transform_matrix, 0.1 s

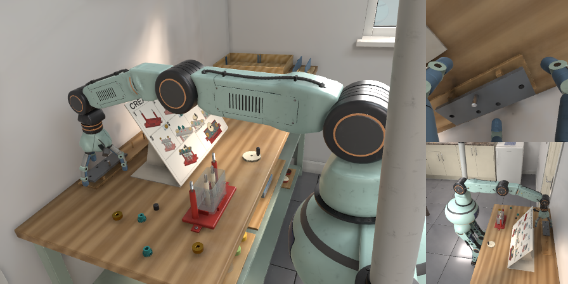R 729 -57 863, 11 -2 -99, 86 51 8, 132, tips 0 -74 147, 64 37 147, -64 36 146. Base. Camera 10 571 1421, 38 -79 -49, -91 -40 -7
matrix: -0.506 0.856 0.107 0.729 0.860 0.511 -0.022 -0.057 -0.073 0.081 -0.994 0.863; gripper: 0.132; thumb: 0.000 -0.074 0.147; index: 0.064 0.037 0.147; middle: -0.064 0.036 0.146
base: 0.000 0.000 0.000

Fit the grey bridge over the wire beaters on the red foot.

matrix: -0.506 0.856 0.109 0.731 0.860 0.511 -0.022 -0.057 -0.074 0.083 -0.994 0.847; thumb: 0.000 -0.073 0.147; index: 0.065 0.037 0.146; middle: -0.064 0.037 0.146
